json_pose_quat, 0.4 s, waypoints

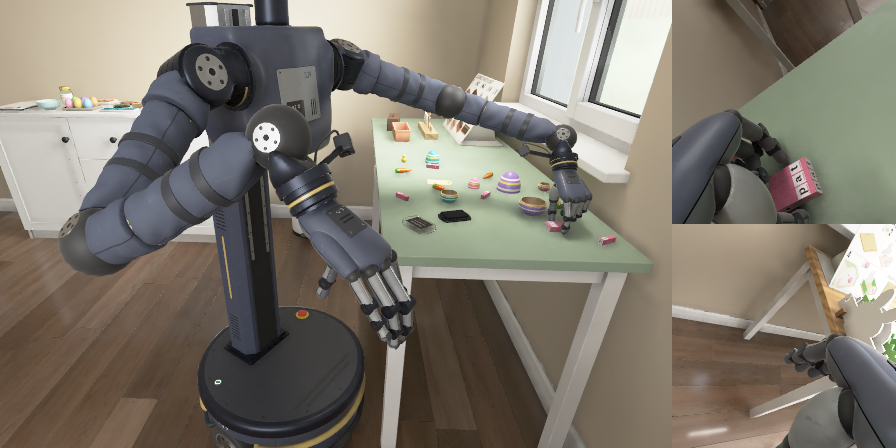R 509 -353 168, 0 0 -100, 100 0 0, 96, tips 15 -12 123, 21 106 124, 4 106 125, -13 107 122, -28 104 102. L 633 402 17, 0 0 -100, -60 80 0, 30, tips 14 -15 124, 15 -78 125, 6 -44 73, -9 -40 63, -21 -39 58. Base. Camera 715 -688 472, -53 73 -44, 81 59 0
{"right": {"position": [0.509, -0.353, 0.168], "rotation": [0.000, 0.707, 0.707, 0.000], "gripper": 0.096, "thumb": [0.015, -0.012, 0.123], "index": [0.021, 0.106, 0.124], "middle": [0.004, 0.106, 0.125], "ring": [-0.013, 0.107, 0.122], "little": [-0.028, 0.104, 0.102]}, "left": {"position": [0.633, 0.402, 0.017], "rotation": [0.000, -0.316, 0.949, -0.002], "gripper": 0.030, "thumb": [0.014, -0.015, 0.124], "index": [0.015, -0.078, 0.125], "middle": [0.006, -0.044, 0.073], "ring": [-0.009, -0.040, 0.063], "little": [-0.021, -0.039, 0.058]}, "base": [0.000, 0.000, 0.000]}

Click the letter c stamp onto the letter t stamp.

{"left": {"position": [0.620, 0.410, 0.169], "rotation": [-0.001, -0.325, 0.946, 0.002], "gripper": 0.041, "thumb": [0.015, -0.009, 0.124], "index": [0.015, -0.085, 0.125], "middle": [0.006, -0.043, 0.074], "ring": [-0.010, -0.040, 0.066], "little": [-0.021, -0.039, 0.059]}}
